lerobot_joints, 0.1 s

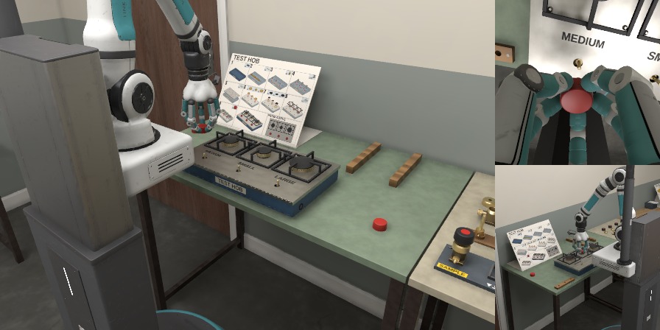R joints -14 0 142 0 37 146, 370 77 165, 0 0 -100, -67 -74 0, 28, tips 0 -21 146, 19 -6 146, 13 17 146, -14 20 146, -22 -8 146. Torso joints 695. Base. Camera -418 -760 632, 68 57 -47, 63 -77 -3
{"j1.pos": -13.9, "j2.pos": 0.4, "j3.pos": 142.1, "j4.pos": -0.1, "j5.pos": 37.2, "j6.pos": 145.9, "grip.pos": 18, "thumb_x.pos": 0.0, "thumb_y.pos": -21.1, "thumb_z.pos": 146.3, "index_x.pos": 19.0, "index_y.pos": -6.3, "index_z.pos": 145.7, "middle_x.pos": 13.4, "middle_y.pos": 17.0, "middle_z.pos": 146.3, "ring_x.pos": -13.6, "ring_y.pos": 19.5, "ring_z.pos": 146.4, "little_x.pos": -22.4, "little_y.pos": -7.5, "little_z.pos": 146.2, "t1.pos": 694.6, "forward.pos": 0.0, "left.pos": 0.0, "turn_left.pos": 0.0}

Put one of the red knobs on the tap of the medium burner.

{"j1.pos": -13.5, "j2.pos": 2.4, "j3.pos": 143.3, "j4.pos": -0.4, "j5.pos": 34.4, "j6.pos": 146.2, "grip.pos": 9, "thumb_x.pos": 0.0, "thumb_y.pos": -5.2, "thumb_z.pos": 138.2, "index_x.pos": 0.0, "index_y.pos": 0.7, "index_z.pos": 134.7, "middle_x.pos": -0.9, "middle_y.pos": -1.9, "middle_z.pos": 133.3, "ring_x.pos": 0.2, "ring_y.pos": -0.6, "ring_z.pos": 133.4, "little_x.pos": -1.9, "little_y.pos": -0.4, "little_z.pos": 134.8, "t1.pos": 694.6, "forward.pos": -0.1, "left.pos": -0.1, "turn_left.pos": 0.0}
